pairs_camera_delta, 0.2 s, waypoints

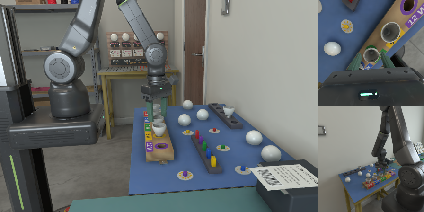R -6 36 853, 2 96 29, -69 22 -69, 58. Base. Camera 1148, -2 -96 -29

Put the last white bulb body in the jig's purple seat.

position x=+10 y=-27 z=-3 | base forward=+0 left=+0 turn_left=+0.0
